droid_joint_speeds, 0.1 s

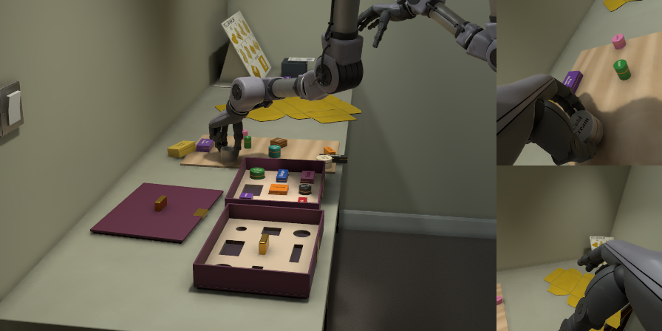R joints -18 10 137 20 -55 21, 431 -227 334, 38 42 -82, 92 -14 36, 96, tips 15 -12 123, 26 105 124, 5 106 125, -16 106 122, -40 102 103. L joints 3 -4 74 -8 -40 5, 489 240 38, 0 0 -100, -100 -4 0, 46, tips 15 -16 124, 23 -76 125, 5 -76 126, -11 -40 66, -27 -38 60. Torso joints 648. Base. Camera -1127 1328 676, 77 -55 -33, -58 -81 0

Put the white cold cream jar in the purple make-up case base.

[0.00, 0.00, 0.00, 0.00, 0.00, 0.00, 0.00, 0.000, 0.000, 0.000, 0.000, 0.000, 0.000, 0.000, 0.000, 0.000, 0.000, 0.000, 0.000, 0.000, 0.000, 0.000, 0.00, 0.00, 0.00, 0.00, 0.00, 0.00, 0.70, 0.005, -0.040, -0.010, 0.000, 0.022, -0.005, 0.000, 0.017, -0.010, 0.001, 0.000, -0.015, 0.000, 0.000, -0.010, 0.000, 0.000, 0.000, 0.00]
